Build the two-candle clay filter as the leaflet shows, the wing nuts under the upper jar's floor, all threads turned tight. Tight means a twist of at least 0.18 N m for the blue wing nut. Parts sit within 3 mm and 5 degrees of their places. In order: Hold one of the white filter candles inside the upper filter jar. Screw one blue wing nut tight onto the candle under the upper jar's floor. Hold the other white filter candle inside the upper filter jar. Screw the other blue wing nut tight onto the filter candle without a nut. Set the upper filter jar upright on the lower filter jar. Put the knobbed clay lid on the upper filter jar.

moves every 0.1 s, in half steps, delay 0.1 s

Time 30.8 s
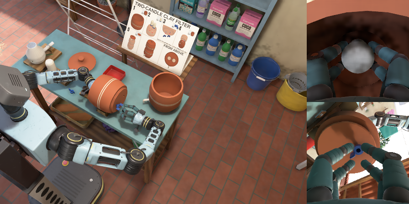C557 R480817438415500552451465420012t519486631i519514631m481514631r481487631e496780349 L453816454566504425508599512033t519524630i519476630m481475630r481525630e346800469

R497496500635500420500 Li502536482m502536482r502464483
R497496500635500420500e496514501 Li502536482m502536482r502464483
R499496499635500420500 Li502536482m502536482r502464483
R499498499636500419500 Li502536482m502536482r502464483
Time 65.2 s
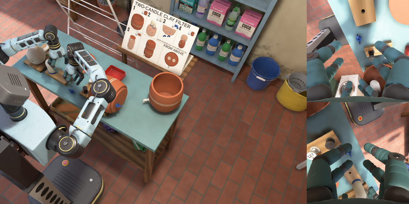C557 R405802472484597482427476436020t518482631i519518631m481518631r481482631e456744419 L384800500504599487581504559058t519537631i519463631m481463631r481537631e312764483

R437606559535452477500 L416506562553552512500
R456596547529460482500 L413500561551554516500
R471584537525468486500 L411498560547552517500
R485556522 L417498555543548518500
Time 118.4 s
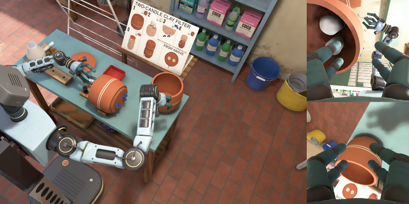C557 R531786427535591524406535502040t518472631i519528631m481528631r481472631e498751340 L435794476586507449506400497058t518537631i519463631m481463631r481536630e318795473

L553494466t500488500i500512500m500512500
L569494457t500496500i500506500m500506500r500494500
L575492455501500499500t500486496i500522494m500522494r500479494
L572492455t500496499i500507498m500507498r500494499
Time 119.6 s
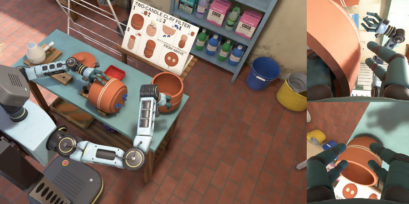C557 R531786427535591524406535502040t518472631i519528631m481528631r481472631e499751340 L454792464585507448506400496031t518524631i519476631m481476631r481524631e333797474

hold
hold
hold
L494500500
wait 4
Lt500496500i500504500m500505500r500495500
hold
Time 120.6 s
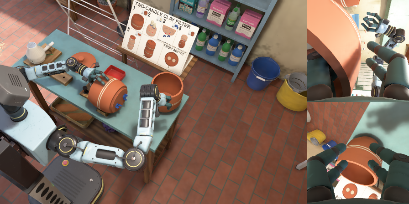C557 R531786427535591524406535502040t518472631i519528631m481528631r481472631e499751340 L454792464585507448506400496030t518523631i519477631m481476631r481523631e333797473

Lt500496500i500504500r500495500
Lt500496500i500504500m500505500r500495500
Lt500496500i500504500m500504500r500495500
Lt500496500i500504500m500504500r500495500
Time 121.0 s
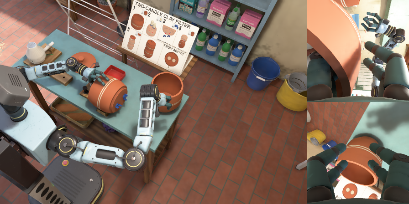C557 R531786427535591524406535502040t518472631i519528631m481528631r481472631e499751340 L454792464585507448506400496020t518518631i519482631m481482631r481517631e333797473

Lt500496500i500504500m500505500r500495500
Lt500496500i500504500r500495500
Lt500496500i500504500m500504500r500495500
Lt500496500i500504500m500504500r500495500
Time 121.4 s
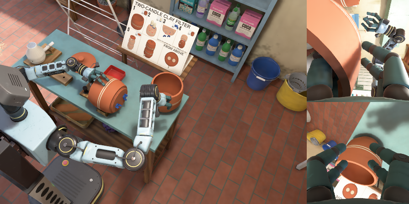C557 R531786427535591524406535502040t518472631i519528631m481528631r481472631e499751340 L454792464585507448506400496011t518513631i519486631m481487631r481512631e333797473

Lt500496500i500504500m500504500r500495500
Lt500496500i500504500m500505500r500495500
Lt500496500i500499500m500499500r500500499
Lt501500500i500501500m500502500r500497499
Lt500489494i500518491m500519490r500480489
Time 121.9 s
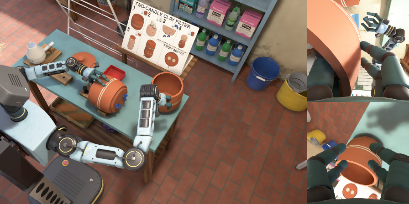C557 R531786427535591524406535502040t518472631i519528631m481528631r481472631e499751340 L454792464585507448506400496006t518509631i519487631m481488632r481510631e333797473

Lt500479487i500534478m500535477r500465477
Lt500472480i500542466m500543465r500458464
Lt500473482i500541467m500541466r500459465
L497494500501500501500t500474483m500541466
L497488500504500507500
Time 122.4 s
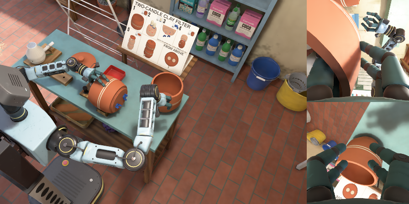C557 R532786427535591524406535502040t518472631i519528631m481528631r481472631e499751340 L454792464585507448506400496000t519507629i519490630m481490631r481507630e333797474

L497480500509500513500r500460466
L497468500512500519500
L494454500516500524500
L493444501518500527500
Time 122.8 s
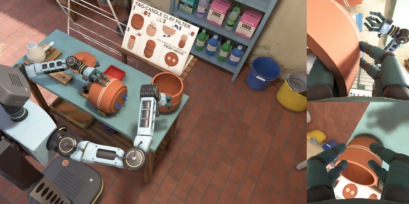C557 R532786428534591524406535501040t518472631i519528631m481528631r481472631e499751340 L455791464584516448514401492000t519506629i519489631m481489631r481506630e333790478

L492436500520500528500
L495438497518500529500
L493436495517500528500
L489444494516504524500
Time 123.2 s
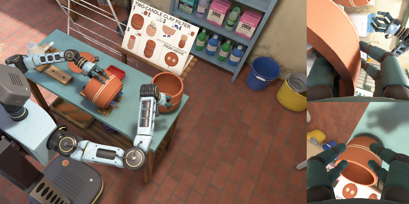C557 R531786428535591524406535501040t518472631i519528631m481528631r481472631e498751340 L454784464580535451530406482000t519506629i519489631m481489631r481506630e335777483

L479450495514508519500
L469460495514514519500
L463464495516520521500
L462468494520526525500
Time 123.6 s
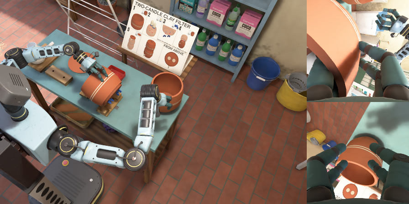C557 R532786428535591524406535502040t518472631i519528631m481528631r481472631e498751340 L452778463572548451540412472000t519505629i519489631m481489631r481505630e337769485

L458470495524530527500
L455470497528534529500
L449470503531536529500
L447470507534538529500
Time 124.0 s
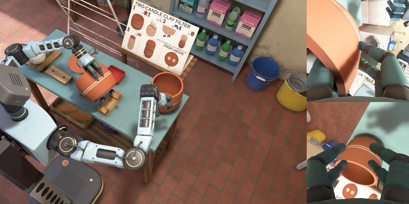C557 R532786428534591524406535502040t518472631i519528631m481528631r481472631e498751340 L446776463556564447545423455000t519505629i519489631m481489631r481506630e342761485

L447472510535540528500
L447472512535542528500
L450474515537542523500
L451474520538542522500
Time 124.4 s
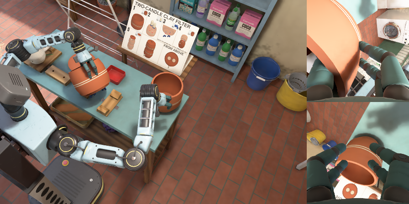C557 R532786428535591524406535501040t518472631i519528631m481528631r481472631e498751340 L438773465535579450543439433000t519506629i519489631m481489631r481506630e346754484

L449474524539542519500
L449474527540544518500
L452474530540544515500
L453474531542544514500e508454488
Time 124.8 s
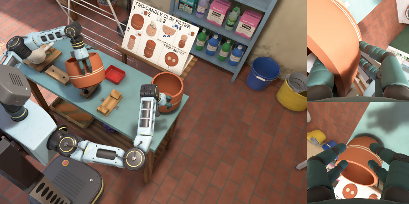C557 R532786428535591524406535501040t518472631i519528631m481528631r481472631e498751340 L430771469517590459530456415000t519506629i519489631m481489631r481506630e349748483

L454474533543546510500e502440487
L454474536545546508500e488432487
L455474540544546507500e480436486
L455474540544546504500e477446489
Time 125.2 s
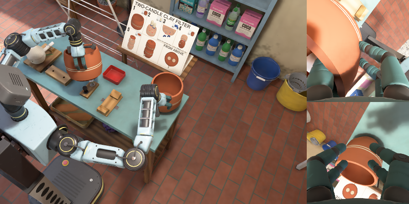C557 R532786428534591524406535501040t518472631i519528631m481528631r481472631e498751340 L424769474505596474508474404000t519506629i519489631m481490631r481506630e347740482

L458474543544548501500e471448488
L459472542541548498500e469452490
L462472542541548495500e462464494
L463472543540548494500e459478496
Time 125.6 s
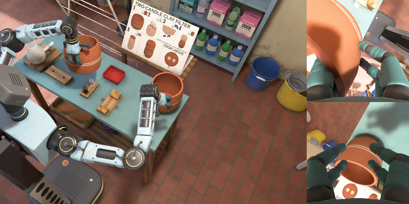C557 R532786428534591524406535501040t518472631i519528631m481528631r481472631e498751340 L418767482501600491483491402000t519506629i519490631m481490631r481507631e342734481

Re500494503 L465472542540548491500e456486499
L469470541539546490500e452492500
L471468537536544487500e452498503
L474468534533540486500e453498502
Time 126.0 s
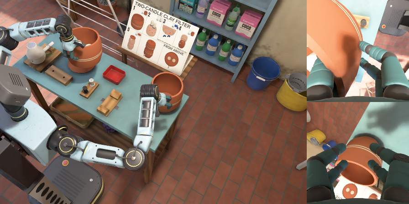C557 R532786428534591524406535501040t518472631i519528631m481528631r481472631e498751340 L413765490505600506458507410000t519507629i519490630m481491631r481507631e336733481

L477468528528534486500e457498500
L480468523523524490500e466496498
L484472515518516490500e475496499
L490476506e482496498
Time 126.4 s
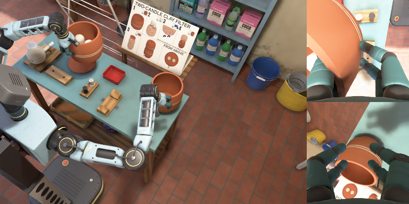C557 R531786428534591524406535501040t518472631i519528631m481528631r481472631e498751339 L410762495511599513443517420000t519507629i519491630m481491631r481508631e331733482

Le486498499
hold
L497486497515500492500
L496486496516498491500
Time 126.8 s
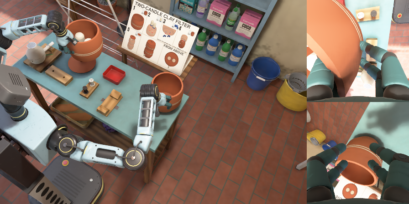C557 R532786428535591524406535501040t518472631i519528631m481528631r481472631e498750339 L409761496511598514441518421000t519507629i519491630m481491631r481508631e331733482

L496486496516498488500
hold
L496486496515500490500
hold
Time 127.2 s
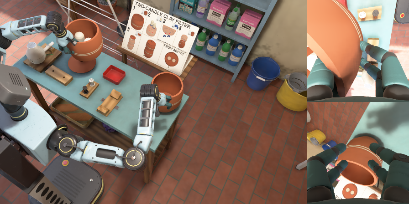C557 R531786428535591524406535501040t518472631i519528631m481528631r481472631e498750339 L409761496513598517442521421000t519507630i519491630m481491631r481508631e329733482

hold
hold
hold
B501497498
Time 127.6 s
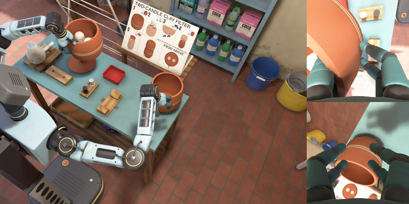C557 R532786428535591524406535501040t518472631i519528631m481528631r481472631e498750339 L409761496513598518442522422000t519507630i519491630m481491631r481508631e329733482

L496486496512500492500 B504490495
B507480492
L506486492512500492500 B510470488
B512461483
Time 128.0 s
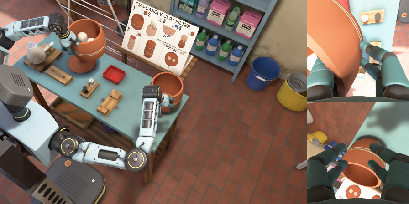C557 R539786423536591523407536503040t518472631i519528631m481528631r481472631e505750335 L419762494514597518440523423000t519507630i519491630m481492631r481508631e340733481

B515453480
B517447478
B518443476
B519440474
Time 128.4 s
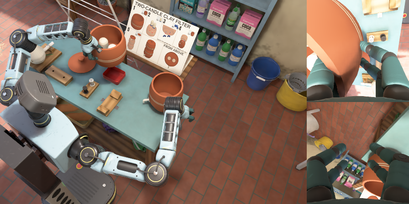C557 R566786406537591521407535510040t518472631i519528631m481528631r481472631e525750320 L450761484516597517435523427000t519508630i519491630m481492631r481508631e369733477

B520438473
B520438474
B519440474
B518443475
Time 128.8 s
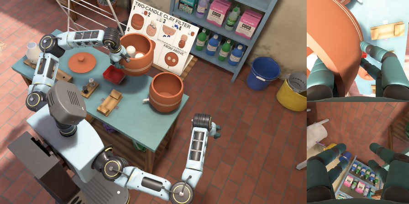C557 R595787383538591518408535517040t518472631i519528631m481528631r481472631e548750301 L486762471517597515430523433000t519508630i519491630m481492631r481508631e404733470

B517447477
L490484498510500491500 B515453481
L492486500 B512461484
B510469487
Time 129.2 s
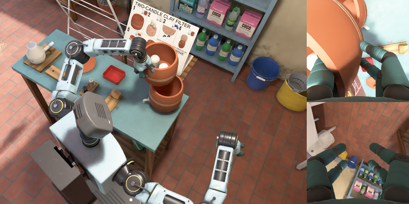C557 R617787364539591516409535523040t518472631i519528631m481528631r481472631e564750286 L513761458517597515425523437000t519508630i519491630m481492631r481508631e431733462

B507478490
B504488495
hold
hold
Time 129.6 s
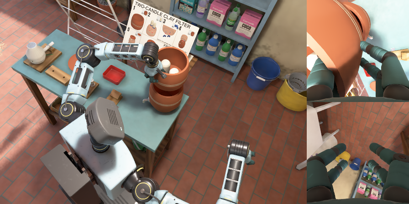C557 R623786358539591515410535524040t518472631i519528631m481528631r481472631e569750281 L521761454518597515424523439000t519508630i519491630m481492631r481508631e439733460

hold
hold
hold
hold
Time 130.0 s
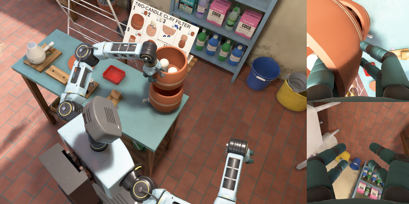C557 R622786358539591515410535524040t518472631i519528631m481528631r481472631e568750281 L520761454518597515425523439000t519508630i519491630m481492631r481508631e439733460

hold
hold
hold
hold
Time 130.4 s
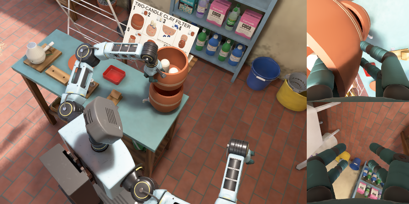C557 R622786358539591515410535524040t518472631i519528631m481528631r481472631e569750281 L520761454518597515424523439000t519508630i519491630m481492631r481508631e439733460

L496486496508502491500
L496486498508508491500
L493486504509518492500
L488486516507532493500
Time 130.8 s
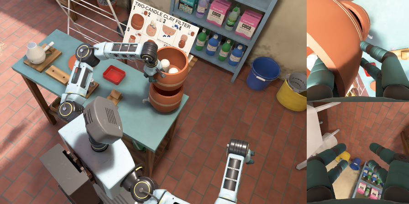C557 R622786358539591515410535524040t518472631i519528631m481528631r481472631e569750281 L520762455518597514422523441000t519508630i519491630m481492631r481508631e439733460

L483488526507544496500
L481490533507550496500
L482494534507554496500
L484506536507554493500
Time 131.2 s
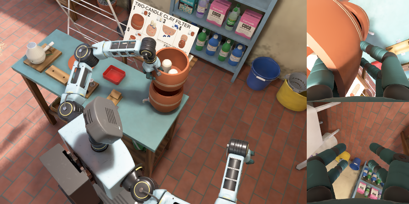C557 R622786358539591515410535524040t518472631i519528631m481528631r481472631e569750281 L519762459518598509409520463000t519508630i519491630m481492631r481508631e437735461

L484518533506550492500
L487528522505536490500
L491532511
L494520502
